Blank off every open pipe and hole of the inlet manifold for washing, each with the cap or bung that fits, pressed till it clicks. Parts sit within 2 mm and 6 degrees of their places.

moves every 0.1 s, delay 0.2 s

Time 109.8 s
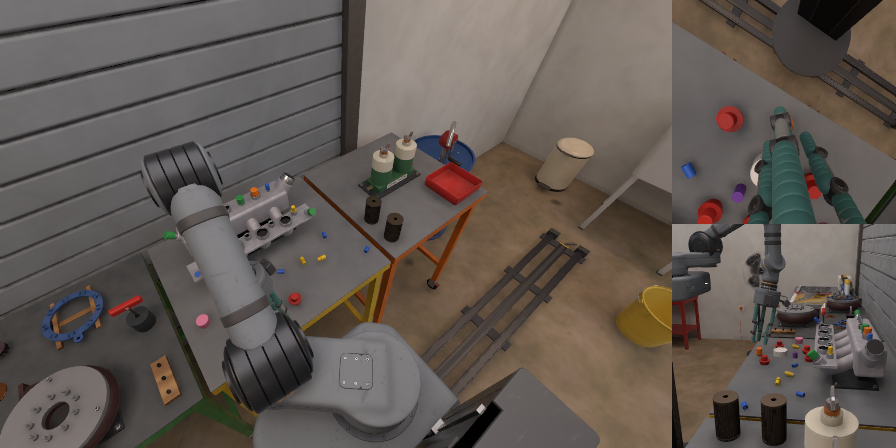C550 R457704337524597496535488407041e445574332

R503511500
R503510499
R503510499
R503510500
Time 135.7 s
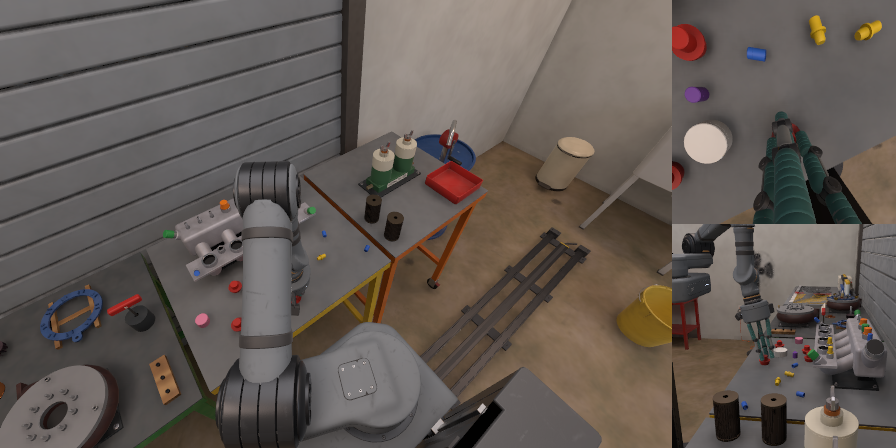C550 R467711359491597523562488577028e474581331

R500477504500502500500
R499470510499504500500
R496466522499507500500
R494466535499509501500
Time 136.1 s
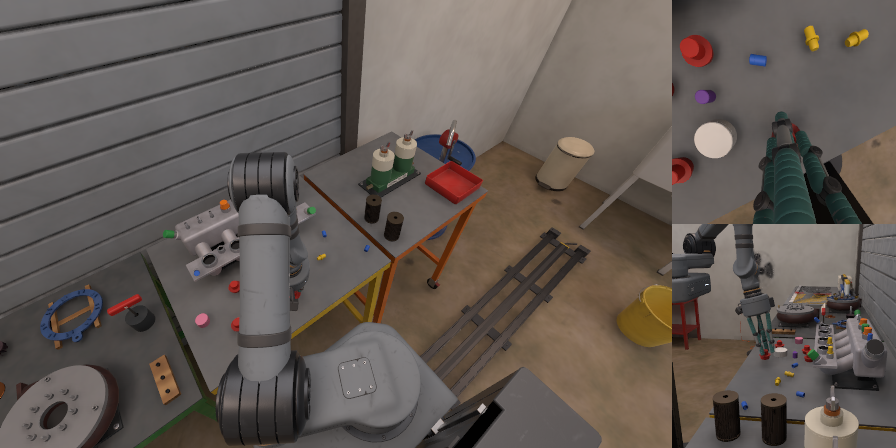C550 R467701361492597523565488575028e474572330

R494472538499510501500
R496479535500509501500
R496482532500507500500
R495482532500507500500
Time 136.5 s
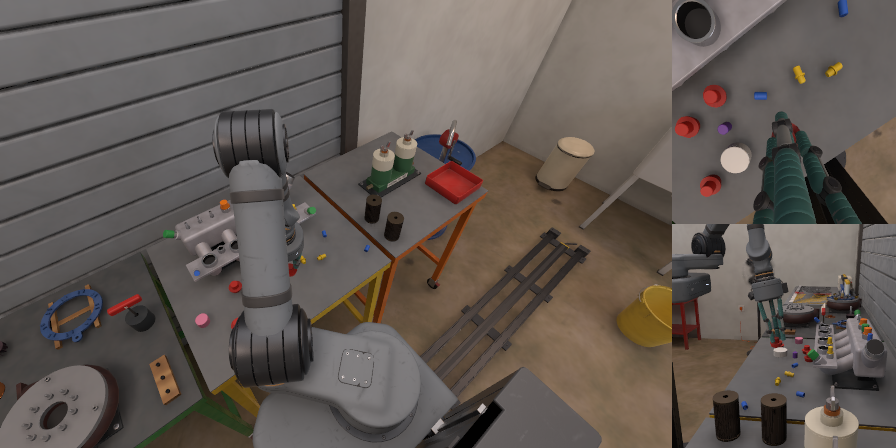C550 R465689375495597523575489565028e471562337

R495483534501508501500
R495485535501508501500
R493483539500508501500
R491481545500509501500
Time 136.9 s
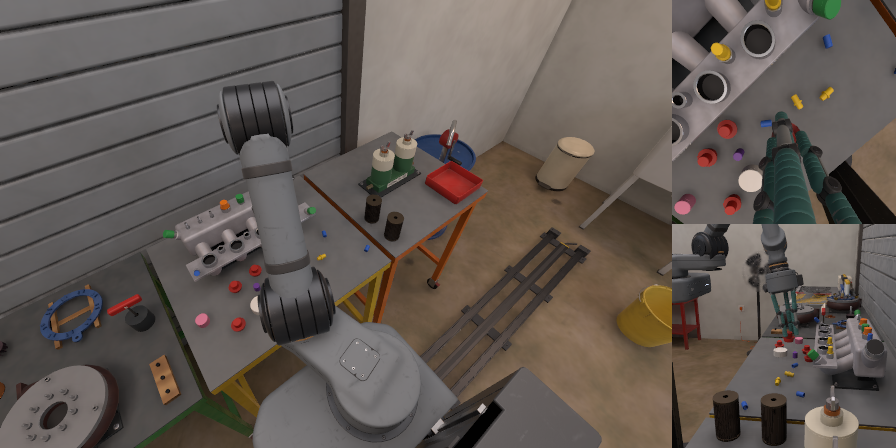C550 R463681390498597524582488556028e473558345

R490483550501511501500e498511515
R491487551501511500500
R493498541501509500500
R495509531502507500500
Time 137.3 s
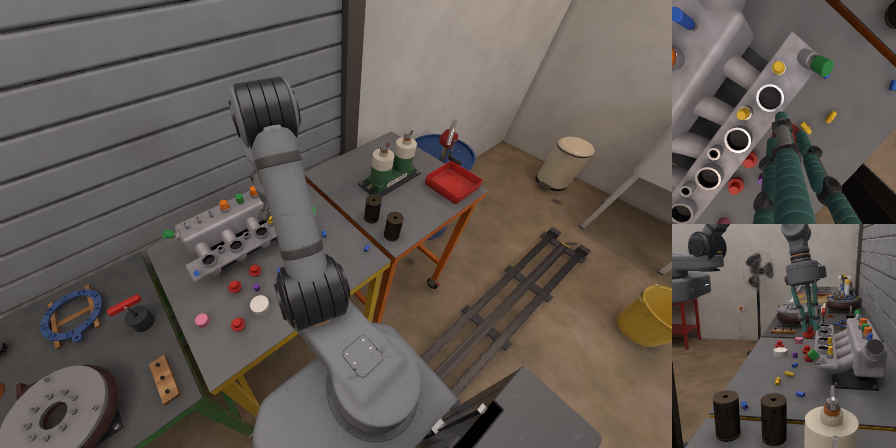C550 R459674411501597523590489542028e473562353

R498514518502504500500
R499514506
R499509500
hold
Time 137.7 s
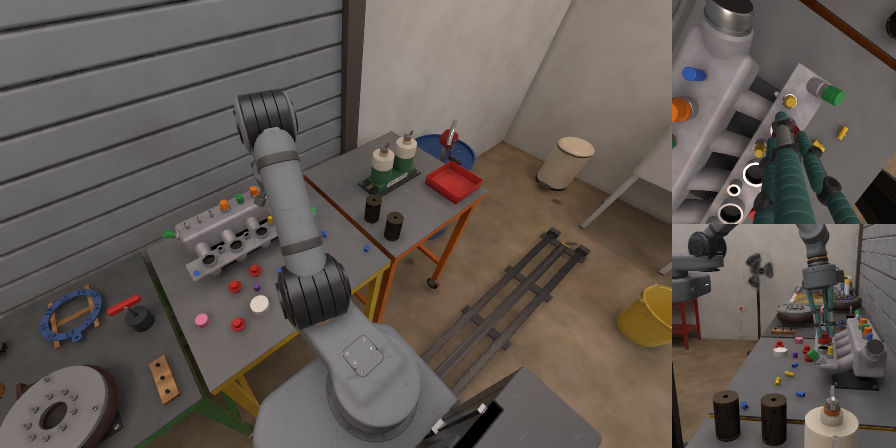C550 R458679419503597523593489536028e472569360

hold
hold
hold
R500502500500501500500
R500504500
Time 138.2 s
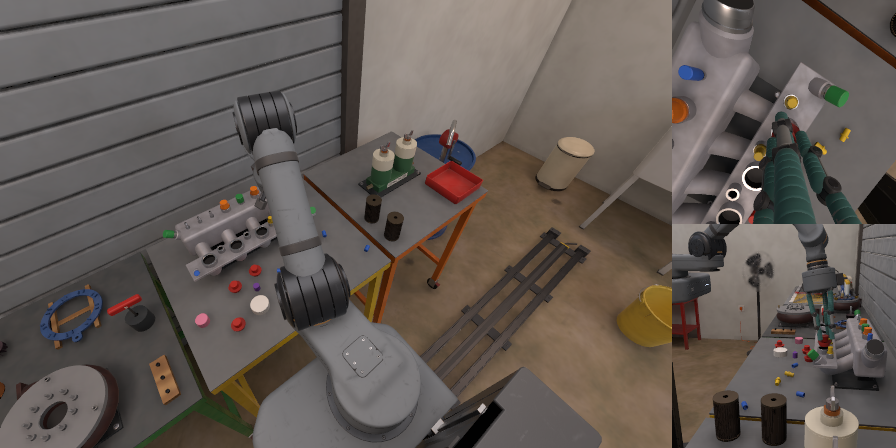C550 R458680419503597524593489536028e471569360

R499505500
R500506500
R500506500
R500506500
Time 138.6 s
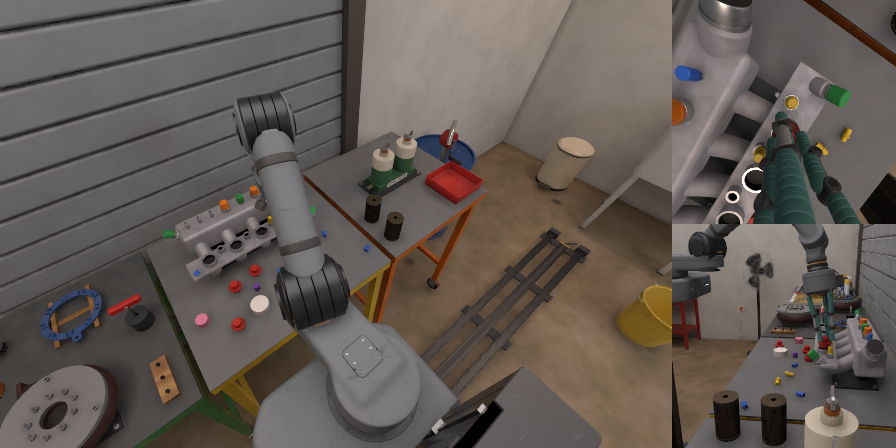C550 R458682419503597524593489535028e471570361

R500505500
R500506500
R500506500
R500506500
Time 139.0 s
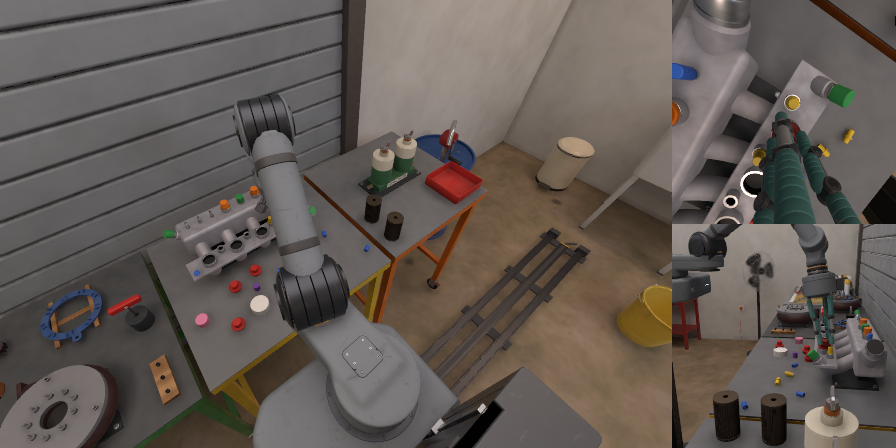C550 R458684419503597524593489535028e470572362

R500507500
R500510500
R500512500
R500514500
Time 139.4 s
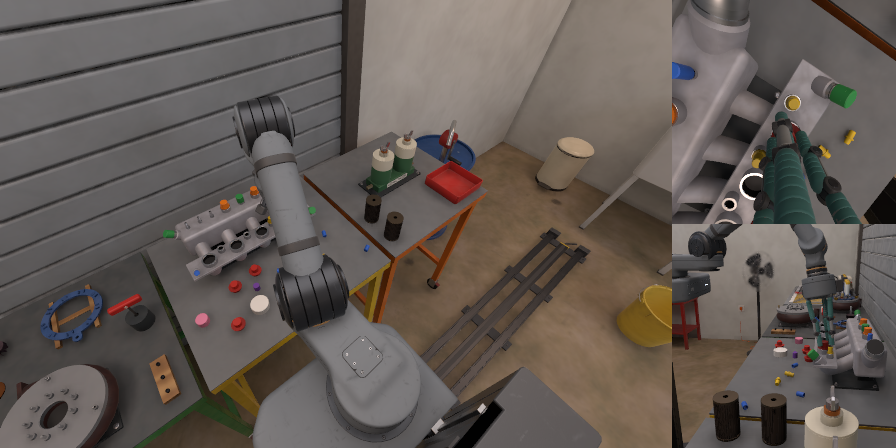C550 R457685420503597525593488535027e470572363

R500516500
R500518501
R499502503500500500500
R500501501499500500500
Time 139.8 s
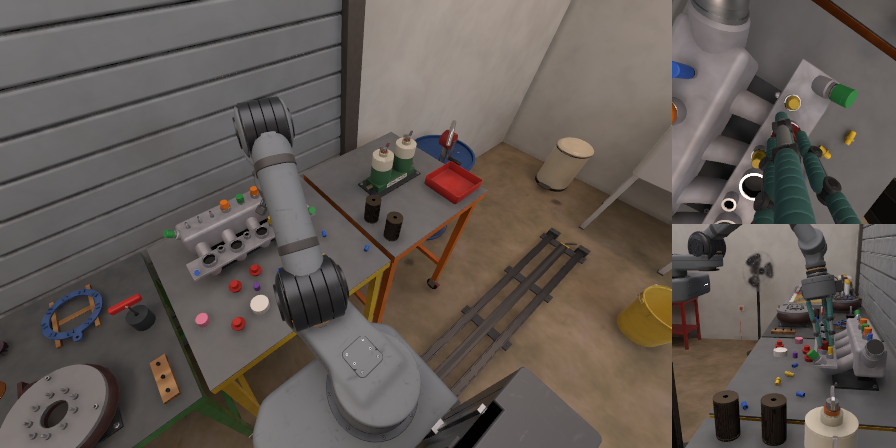C550 R457685421503597525593488536028e469573364

hold
hold
hold
hold
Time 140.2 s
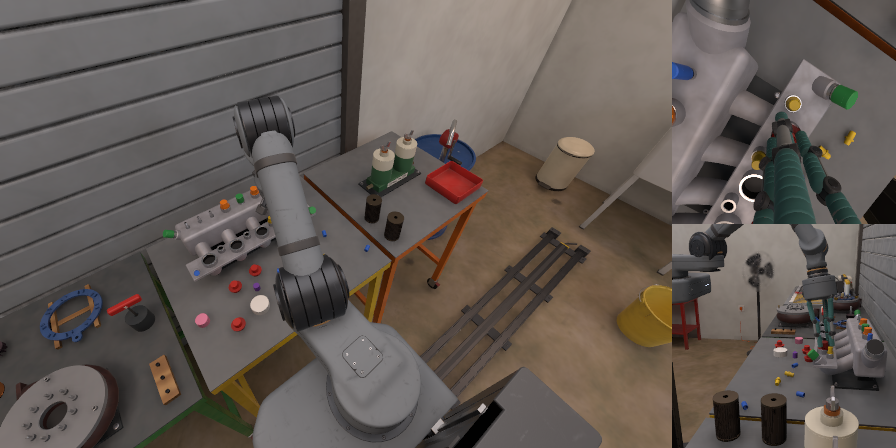C550 R458685420503597524593488536027e470572362

R500500499
R501499499
hold
hold
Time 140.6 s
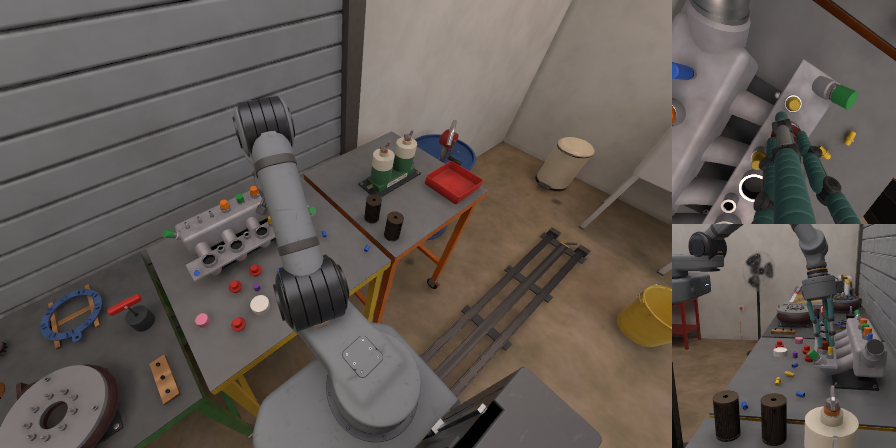C550 R458685419503597524593488536027e470572362

R501499499500500500510
hold
R500499499
hold
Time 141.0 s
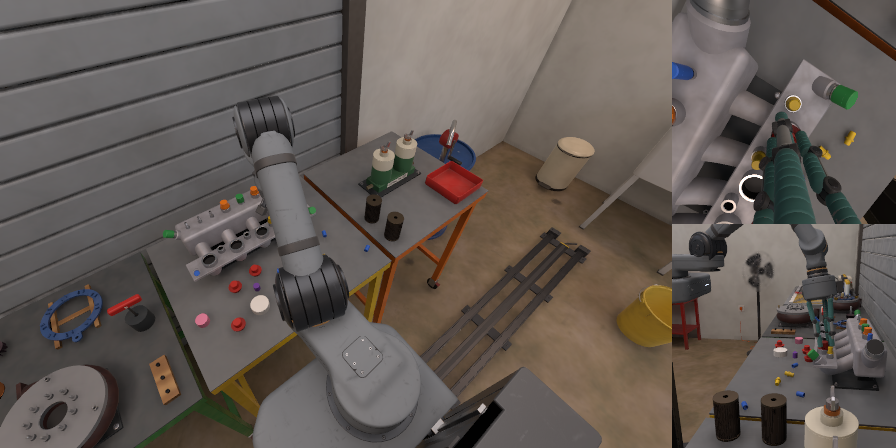C550 R458685419503597524593488536031e470572362

R499497501
R499491501
R499483498499501500500
R498475493498503500500
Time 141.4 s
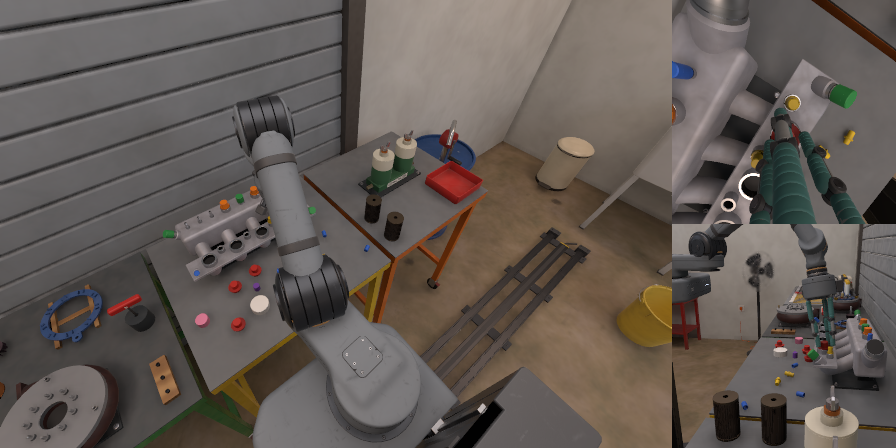C550 R458684419503597524593488536037e470571361

R495478481497505500500
R491492465495508501500
R489507456494510500500
R489518456494511500500
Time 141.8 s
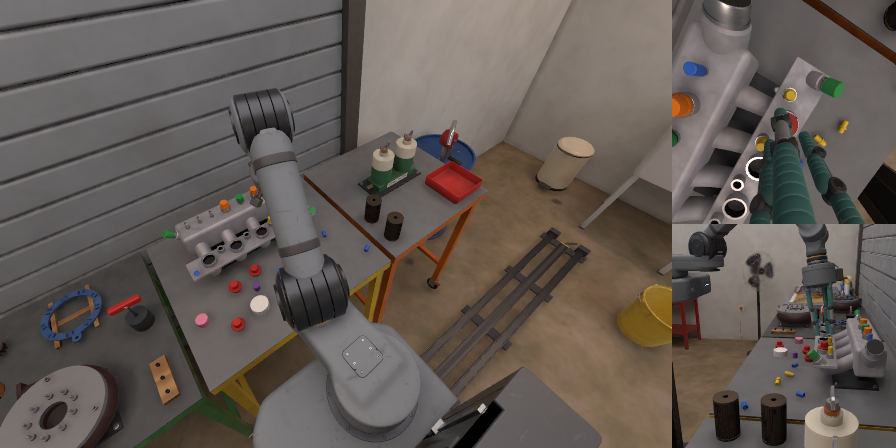C550 R456676413504598521595490531037e469565355

R490526459494511500500
R492532462493510499500
R492536466493510499500
R493540471494510499500
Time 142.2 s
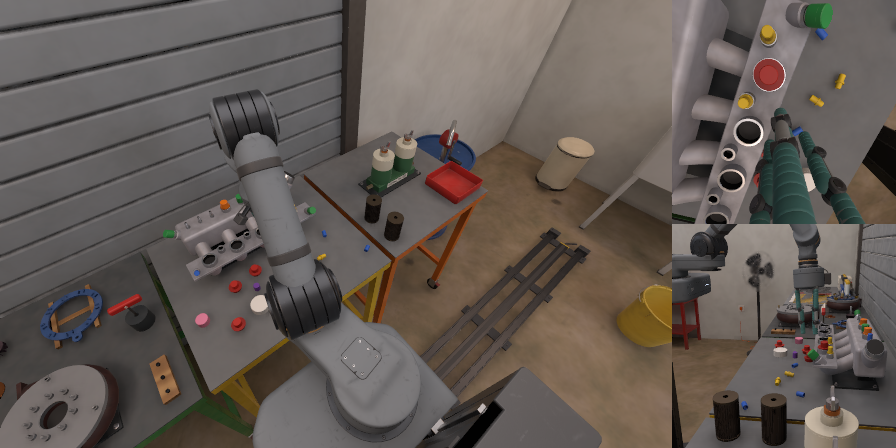C550 R451684395506599511598492516037e462567352

R496539478495508500500
R498534486496506500500
R500526493498504500500
R501519497
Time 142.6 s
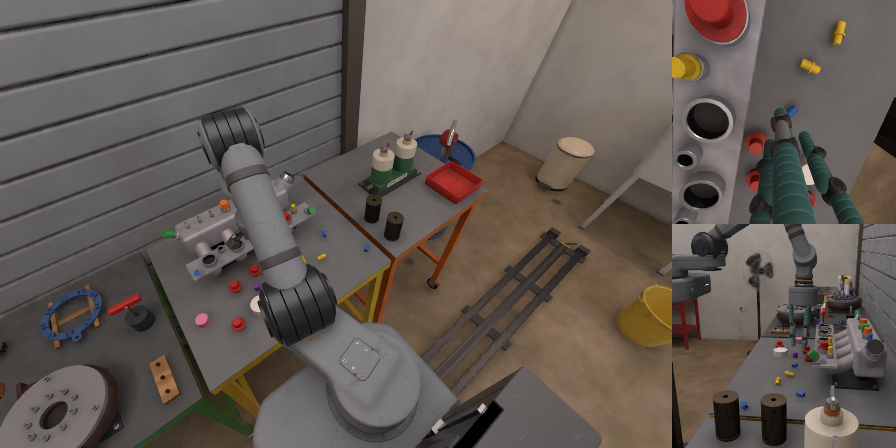C550 R449701383508600502600492503037e456577357

R501511499
R500504500
hold
hold
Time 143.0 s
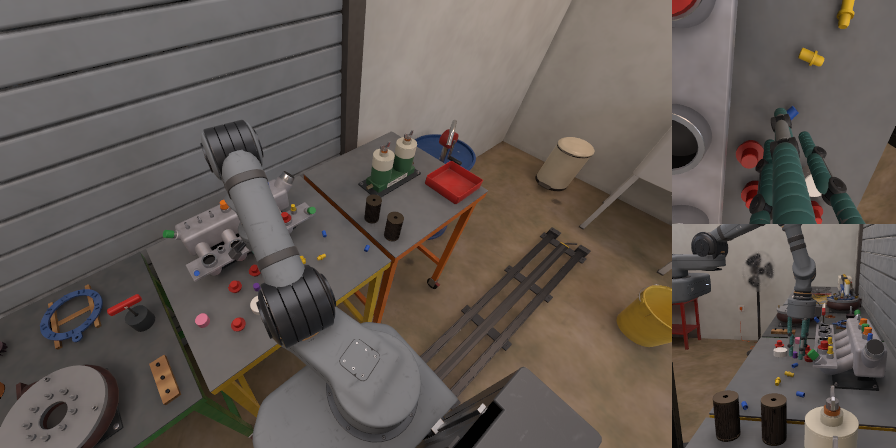C550 R449708382508600500600492501037e455582359

R501505500500500500493
R501510500
R501511501
R501509501
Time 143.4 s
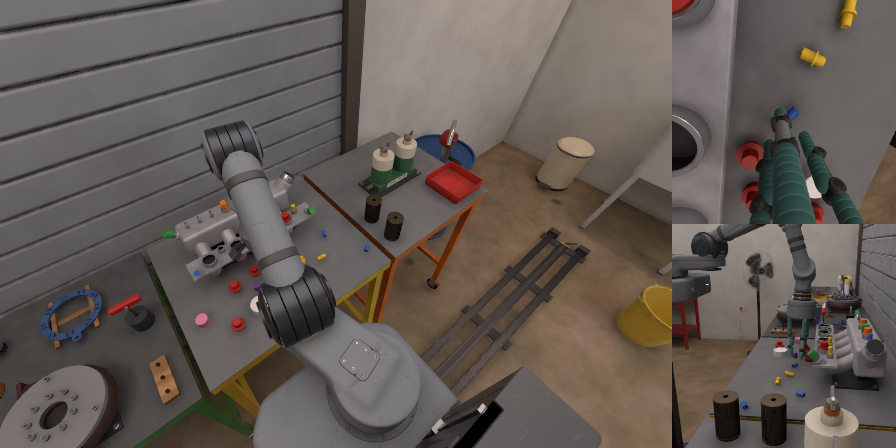C550 R449710382508600500600492501035e454583360

R501509500
R501510500
R501508500
R500504500
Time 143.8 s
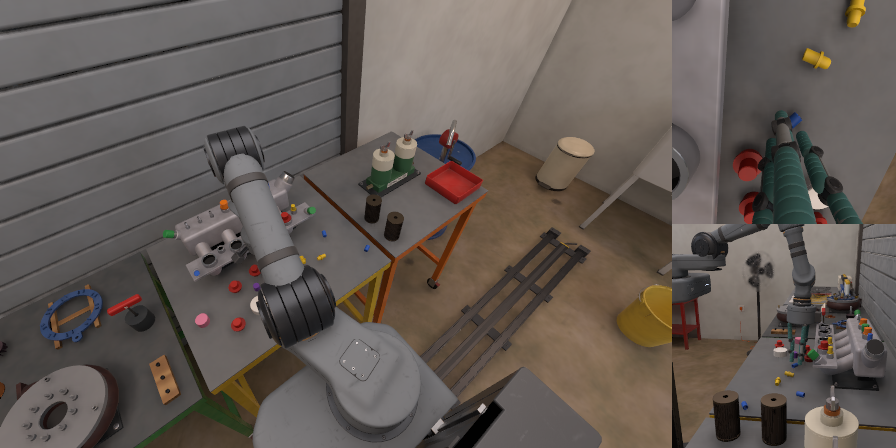C550 R450714382508600500600492501030e454587361

hold
R500500500
hold
hold
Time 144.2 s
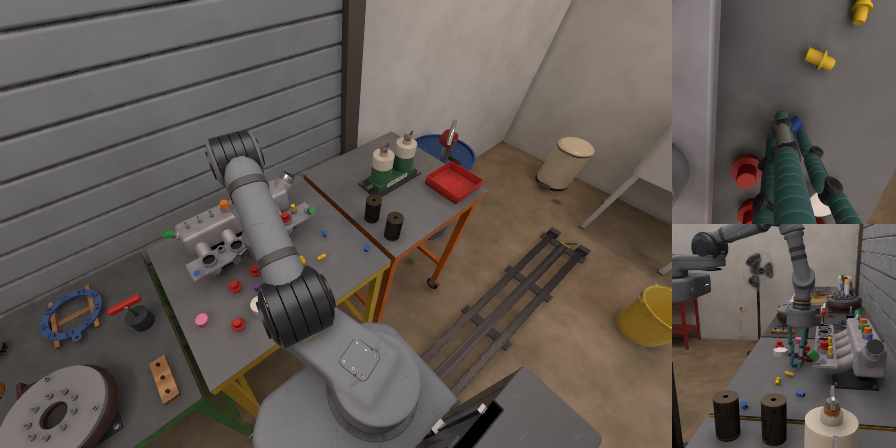C550 R450716382508600500600492501030e454588361

R500500500499500500469
hold
R500500500500501500500
hold
R500500500
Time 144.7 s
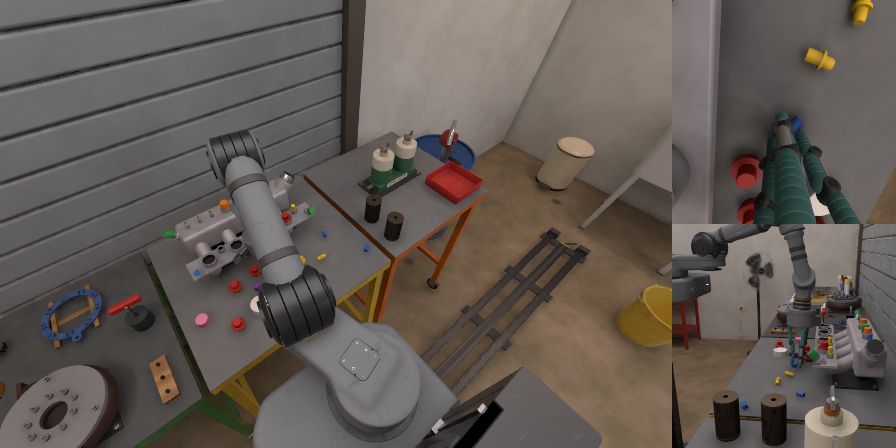C550 R450716382508600500600492500020e454588362

R500499500
R500494500
R500486500
R499476499503502502500
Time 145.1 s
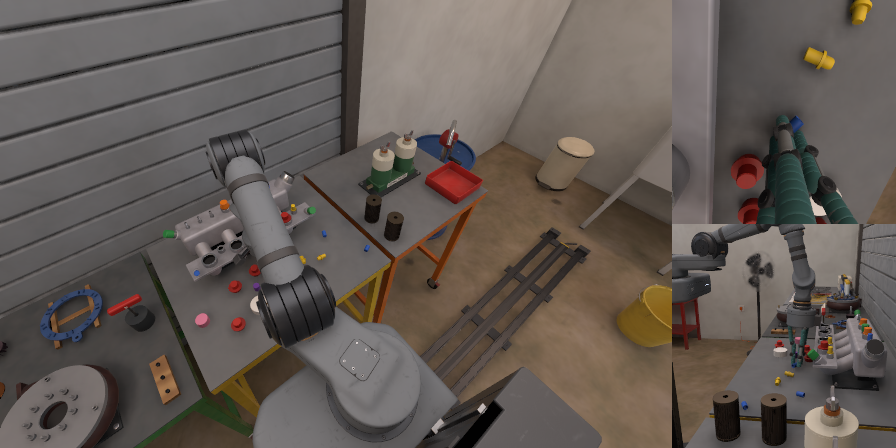C550 R450715382508600500600492500017e454587361

R498469498507505506500
R494467499512508510500
R489468500515511513500
R483469502516513516500
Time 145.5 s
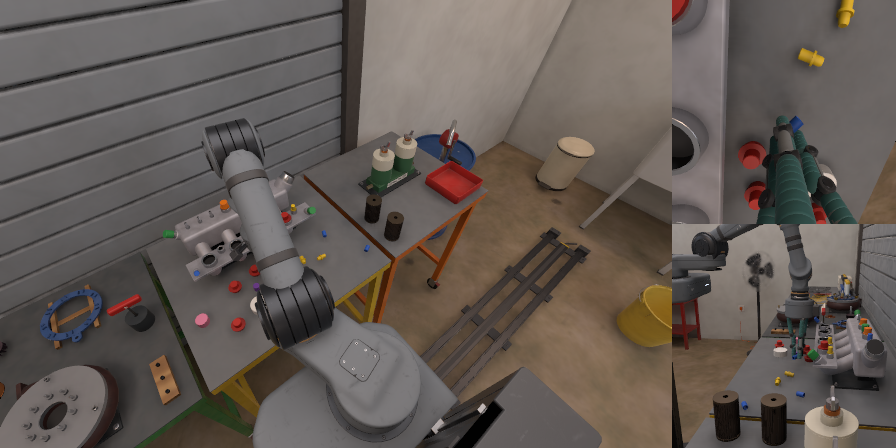C550 R449704382502600508600499494017e458574353

R478469506516513517500
R476470511515512517500
R474472514514511518500
R472474516513511520500
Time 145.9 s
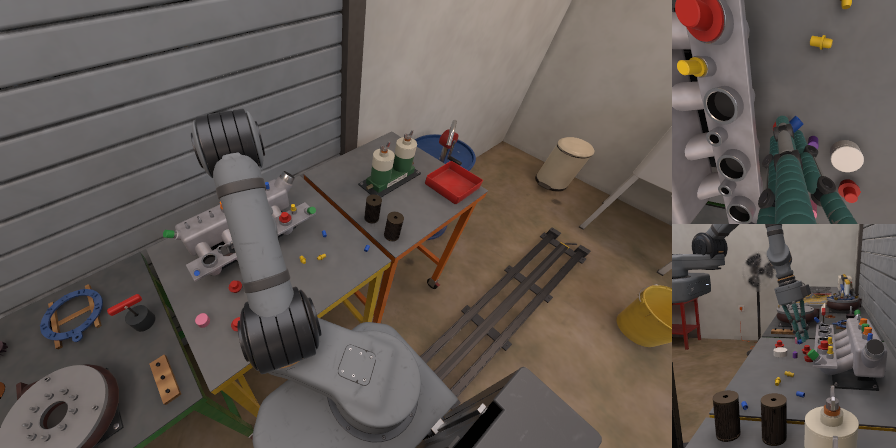C550 R441690384483593533594526478017e461566340

R471475517513510521500
R470475518513509522500
R469476520513509523500
R469478521512508523500
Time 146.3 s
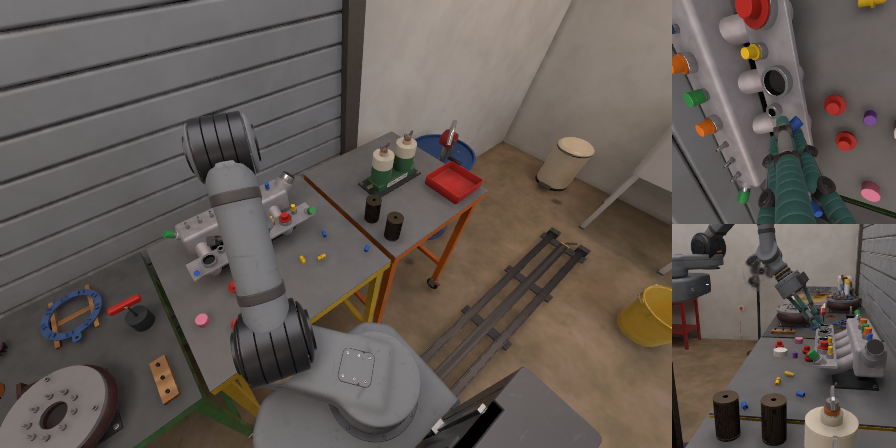C550 R429679391465576555578556472017e460566336

R469480522511507523500
R469481523511506524500
R469484523511505525500
R469488523510503525500
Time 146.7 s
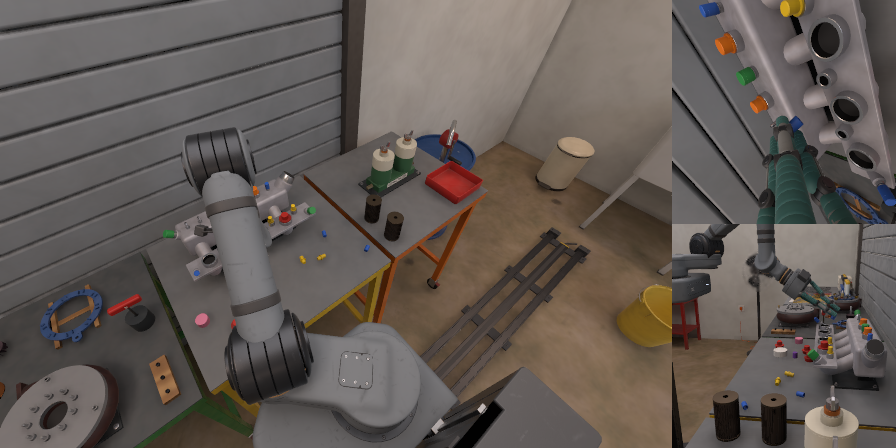C550 R416669400451550571550583477017e456576338

R471492523510502524500
R477501520508502520500
R482509514506501515500
R490513507503500509500
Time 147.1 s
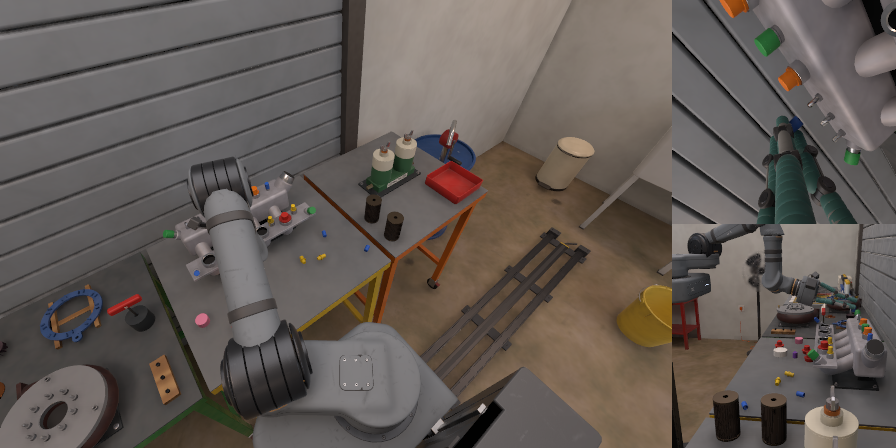C550 R404665410441519579516598489017e450595342

R496513502
R499508501
hold
R500501500500500500500
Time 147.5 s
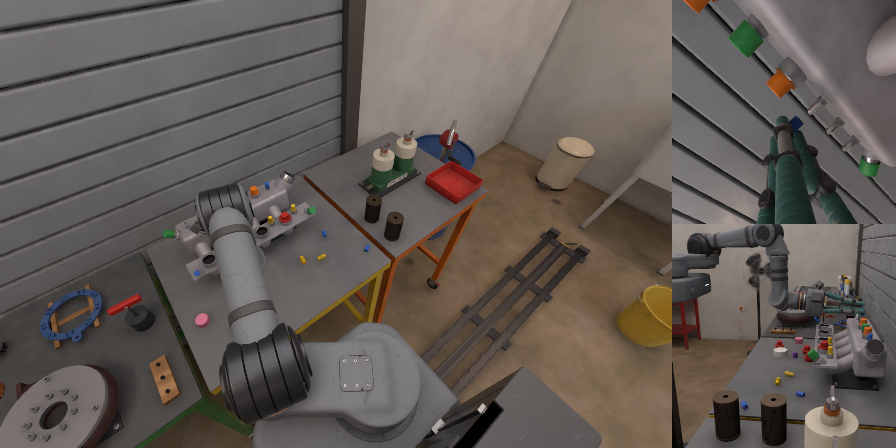C550 R400670413440509580505600493017e449605344

hold
hold
hold
R500502500
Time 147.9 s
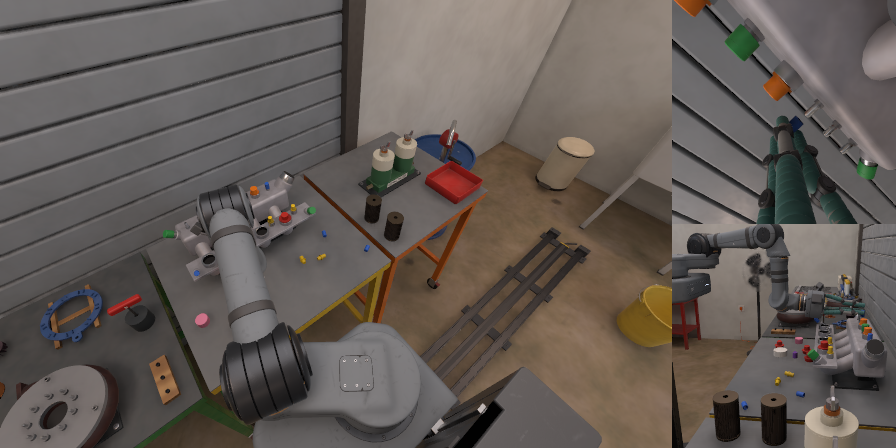C550 R400670413440509580505600493017e449606344

R501504499
R501505499
R500505500
R500505500
R500505500
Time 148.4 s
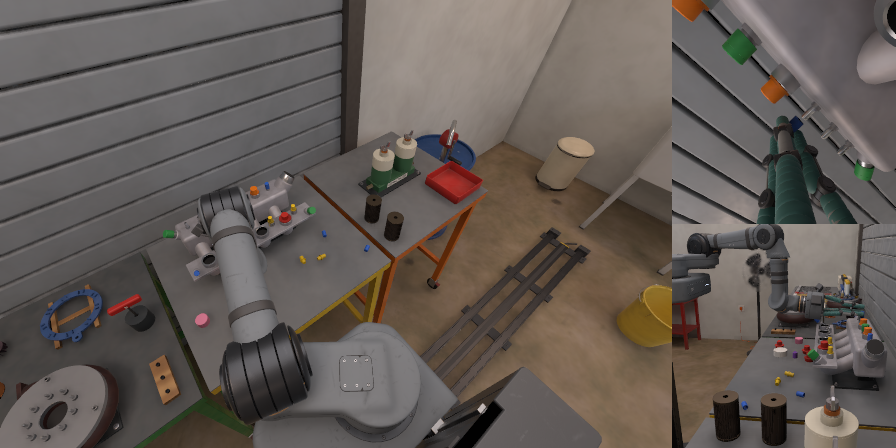C550 R400672413440509580505600493017e449608344

R500505500
R500506500
R500507501
R500506501
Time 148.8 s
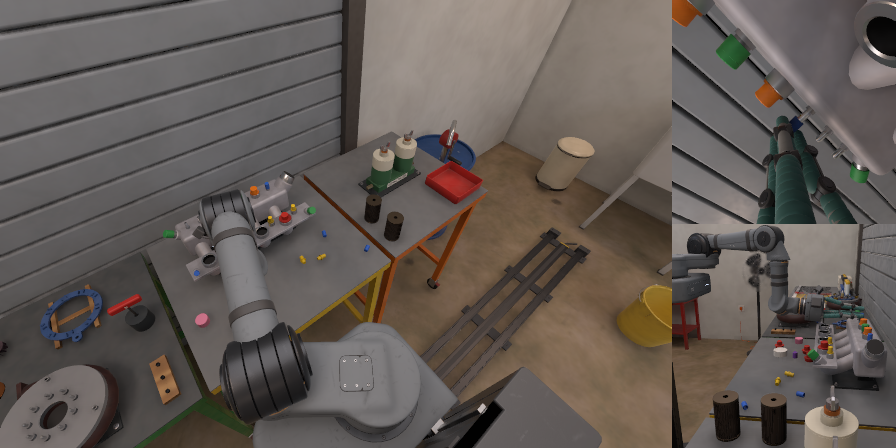C550 R400674413440509580505600493017e448610345

R500505501
R500506501
R500507501
R500509501
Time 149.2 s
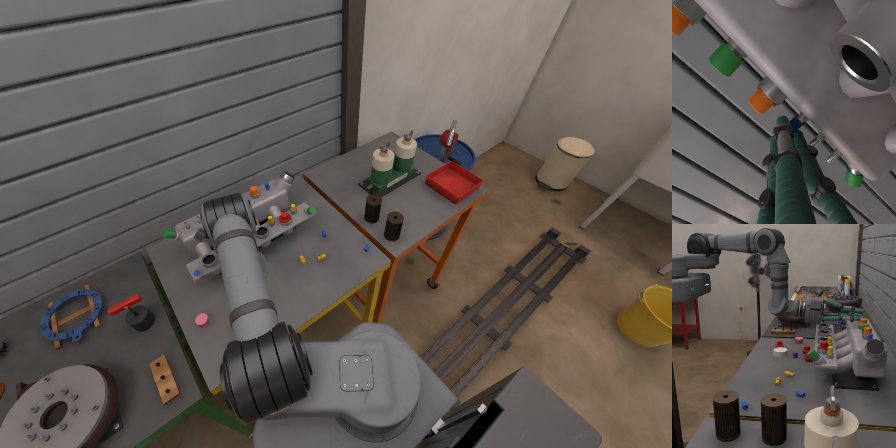C550 R400676413440508580505600493017e448612345

R500512501499500499500
R500514501
R500516501
R500518502
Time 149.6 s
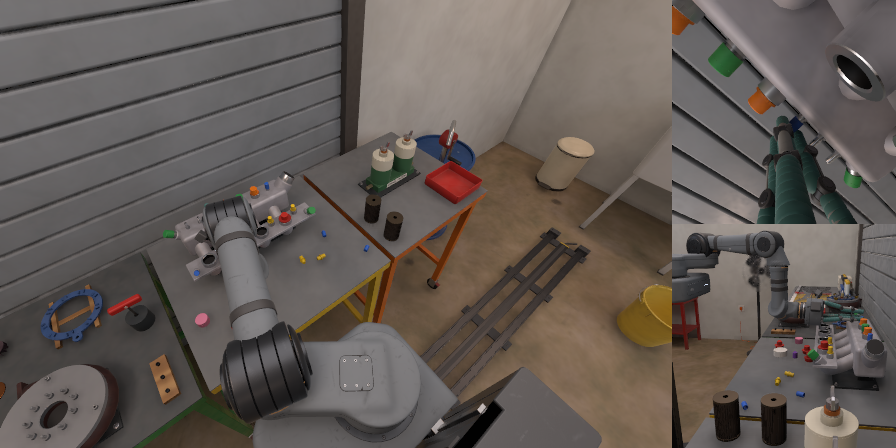C550 R399676414440505579504600496016e448615346

R500520502
R500523502
R497504503500500500500
hold
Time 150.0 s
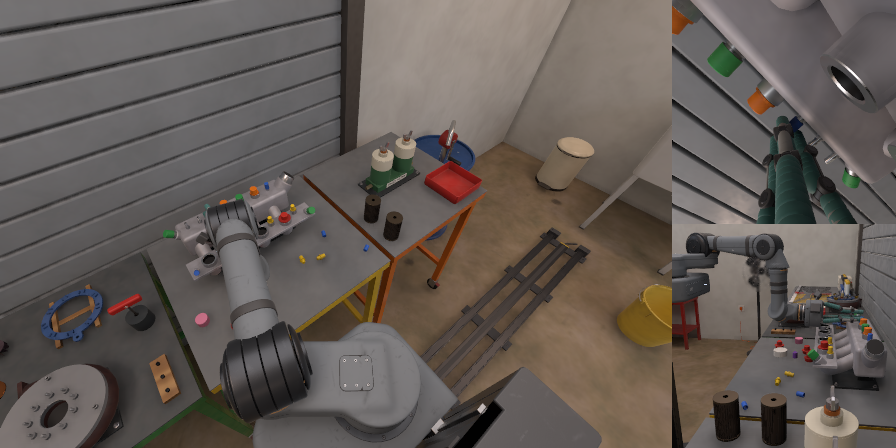C550 R399676414439503579503600498016e447617347

hold
R498504503499500499500
hold
hold
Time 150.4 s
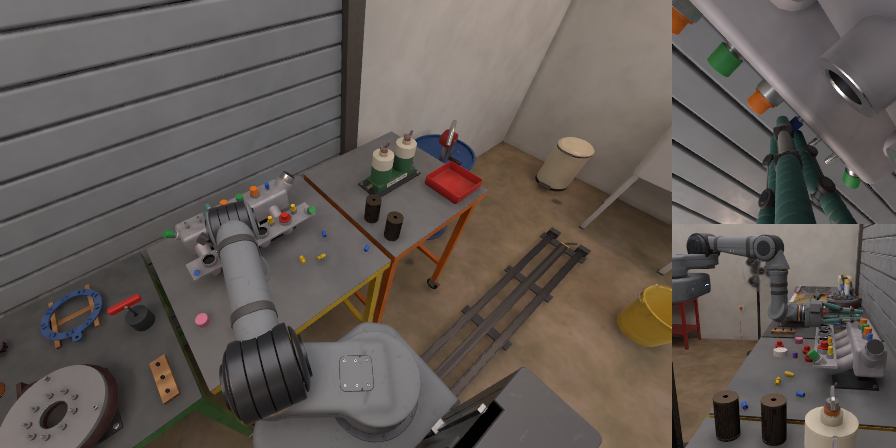C550 R400676413439503579502600498016e448617345

hold
R499501501500500500500
hold
hold
hold
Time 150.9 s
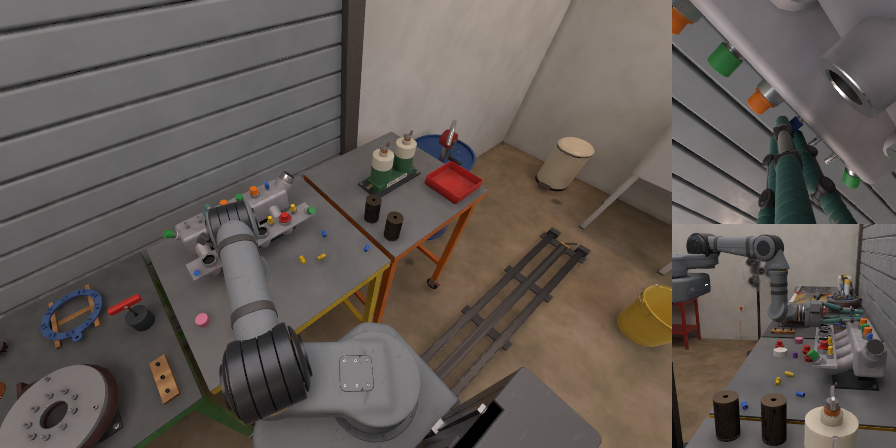C550 R400676413439502579502600499016e449617345

R500500500
hold
hold
hold
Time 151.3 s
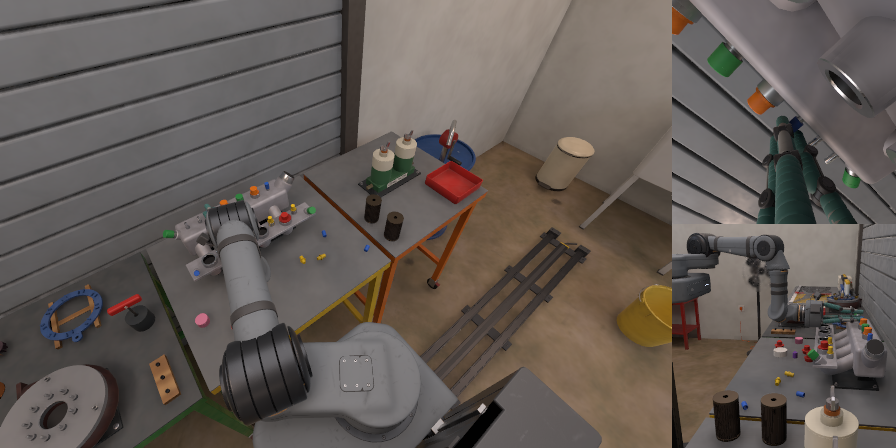C550 R400676412439503579502600498016e449616345

R499502502499500500510
R498503503
R497504503499500499500
hold
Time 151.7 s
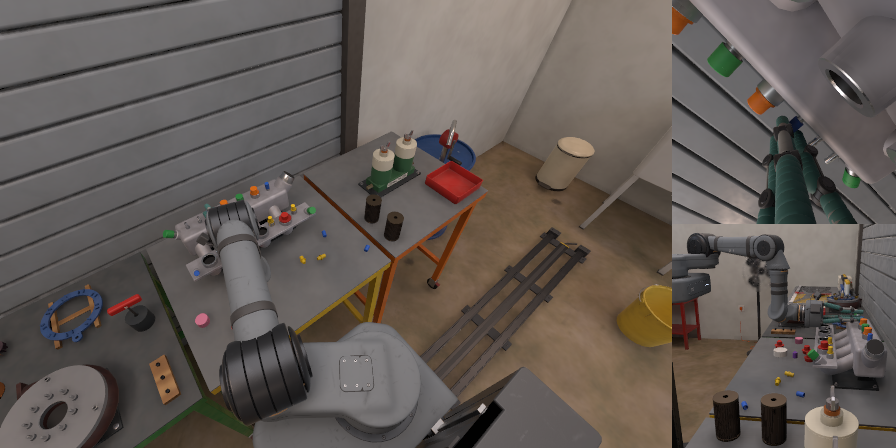C550 R400676413439503579502600498018e449616345

hold
hold
hold
hold
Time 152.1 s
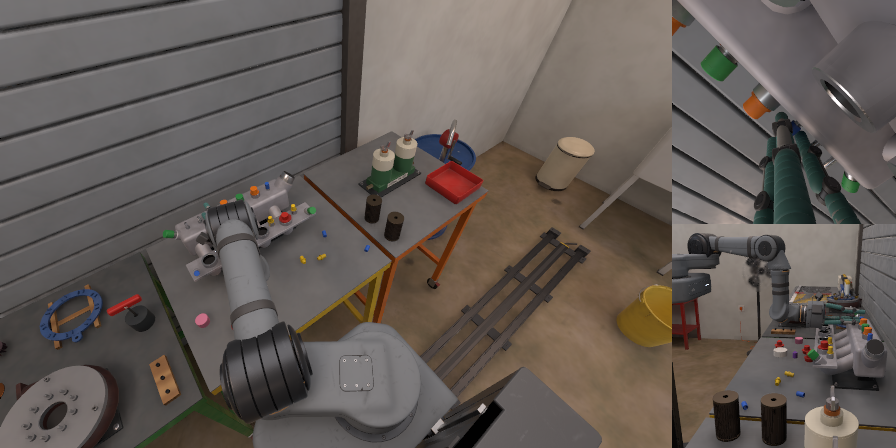C550 R400677413439504579503600497027e449616345

hold
hold
R500493500499500500504
R501486500499500498500
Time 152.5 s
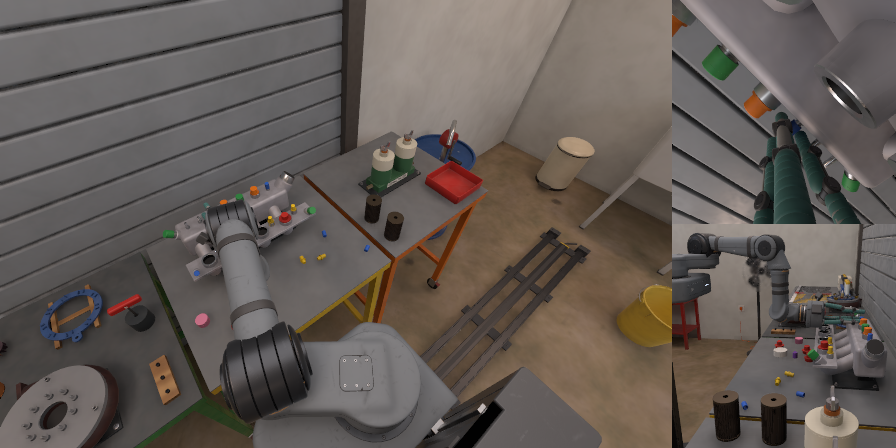C550 R400677413439504579503600497027e449616345

R508481498500502494500
R516480495501504491500
R520486493501505488500
R521494494501505486500
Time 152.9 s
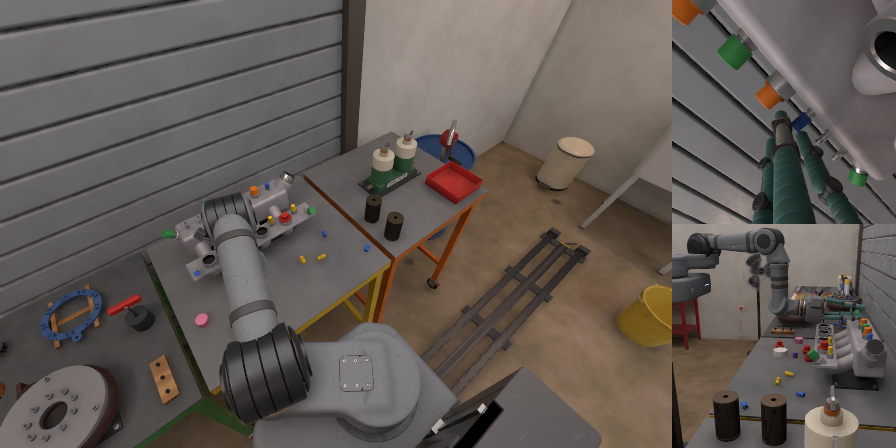C550 R402671412441508580509600496031e450605343

R521499495501505486500
R521500495501505486500
R522501495500504486500
R523502495500503486500
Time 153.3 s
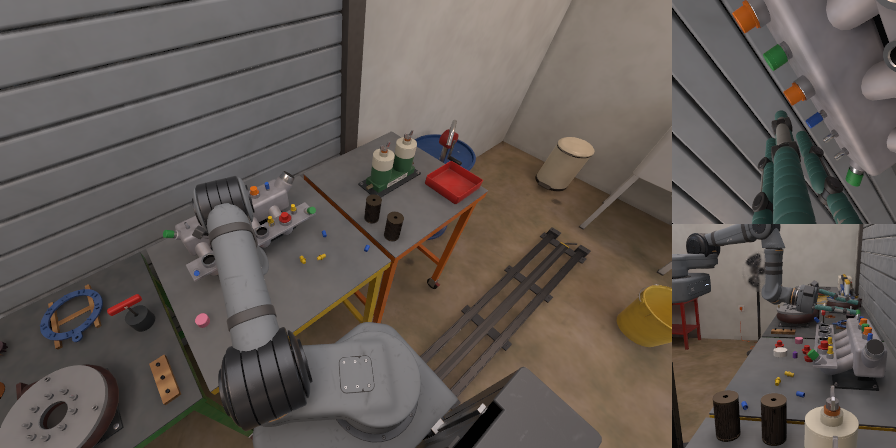C550 R411668410450519585529596496031e451595340

R524503496500503486500
R523503496500503486500
R523503495500502485500
R523504495500502485500
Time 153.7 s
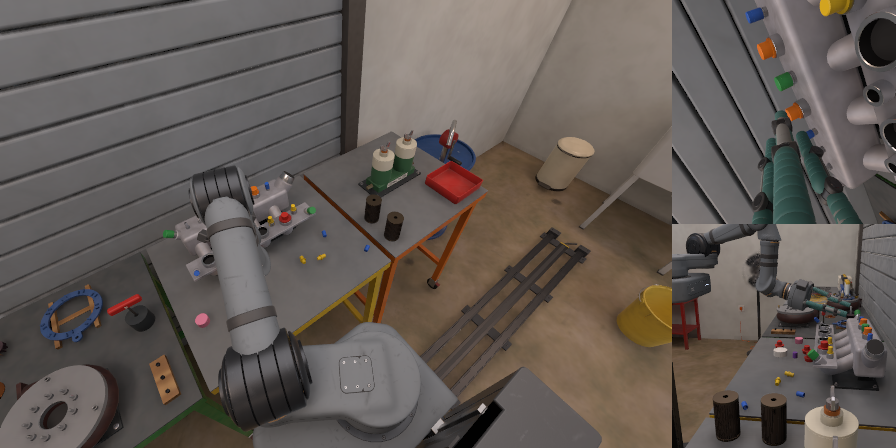C550 R421669407459529587548587494031e453588339

R524504496499501485500
R524504496499501485500
R524504496499500485500
R524505496498500485500
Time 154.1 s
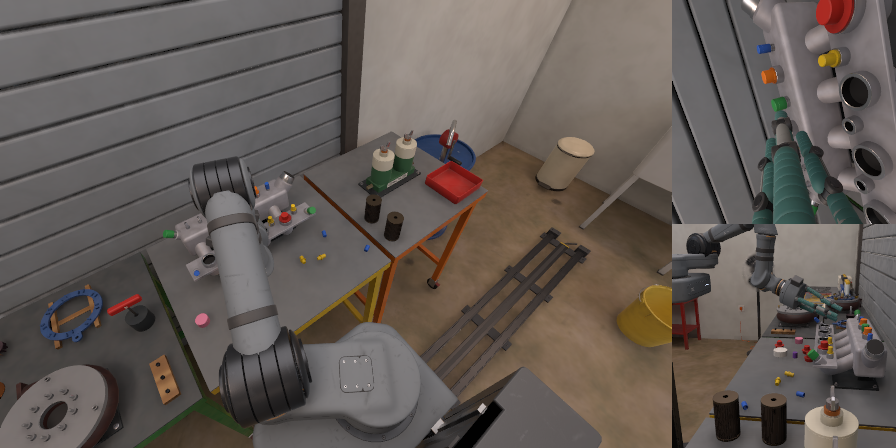C550 R432671405469538587567574492031e456583339

R523505496498500486500
R524505496498499486500
R524504496498498485500
R524505497497497485500e510490499
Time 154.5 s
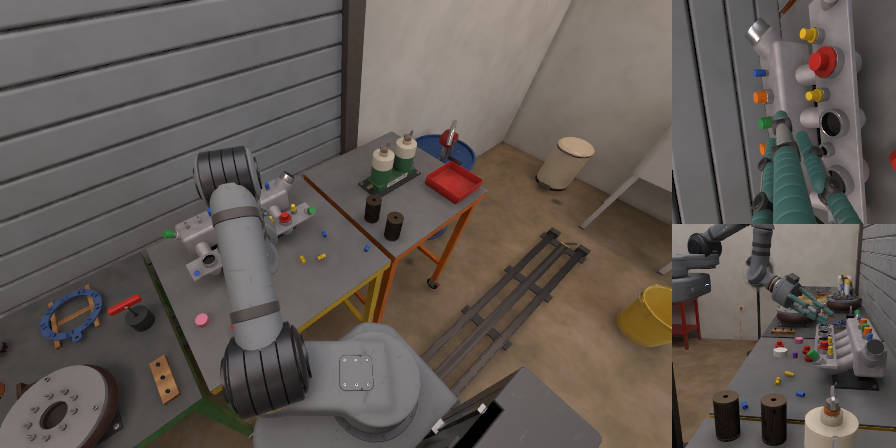C550 R442673403478546586582557491031e459579339

R524505497497497486500e512492496
R525505496497497486500e513493496
R524506496496496486500e513492497
R524506497496496486500e512493498
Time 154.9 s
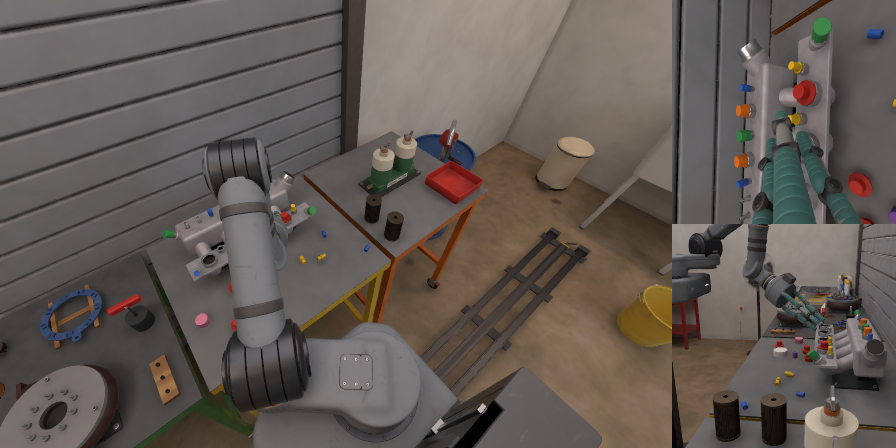C550 R453675401486554583593537492030e465576339

R524505498496495487500e514494497
R522505497496495488500e513494496
R514503498497497492500e507497497
hold
